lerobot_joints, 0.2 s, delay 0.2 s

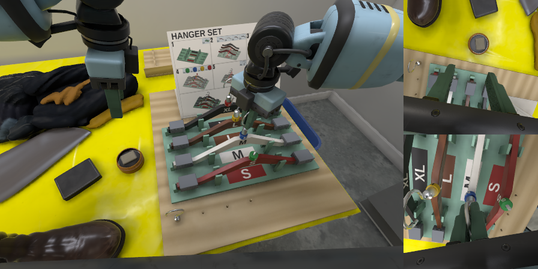R joints 126 32 -96 101 -84 87 122, 504 -132 183, -1 0 -100, -81 -59 1, 4. L joints 140 30 -98 100 107 -103 -10, 478 160 286, -4 22 -98, 98 20 0, 48. Torso joints 389. Base. Head -2 52. Camera 196 -3 534, 61 -2 -79, -4 -100 0
{"right_j1.pos": 125.8, "right_j2.pos": 32.3, "right_j3.pos": -96.1, "right_j4.pos": 100.6, "right_j5.pos": -83.7, "right_j6.pos": 87.0, "right_j7.pos": 121.9, "right_grip.pos": 3, "left_j1.pos": 140.0, "left_j2.pos": 29.7, "left_j3.pos": -97.6, "left_j4.pos": 100.1, "left_j5.pos": 106.7, "left_j6.pos": -102.7, "left_j7.pos": -9.9, "left_grip.pos": 44, "t1.pos": 388.6, "forward.pos": 0.0, "left.pos": 0.0, "turn_left.pos": 0.0, "pan.pos": -2.0, "tilt.pos": 52.1}

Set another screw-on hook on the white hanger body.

{"right_j1.pos": 127.0, "right_j2.pos": 32.0, "right_j3.pos": -97.9, "right_j4.pos": 100.5, "right_j5.pos": -83.0, "right_j6.pos": 86.1, "right_j7.pos": 164.9, "right_grip.pos": 0, "left_j1.pos": 140.0, "left_j2.pos": 29.7, "left_j3.pos": -97.6, "left_j4.pos": 100.0, "left_j5.pos": 106.7, "left_j6.pos": -102.7, "left_j7.pos": -9.9, "left_grip.pos": 44, "t1.pos": 388.0, "forward.pos": 0.0, "left.pos": 0.0, "turn_left.pos": 0.0, "pan.pos": -2.0, "tilt.pos": 52.1}
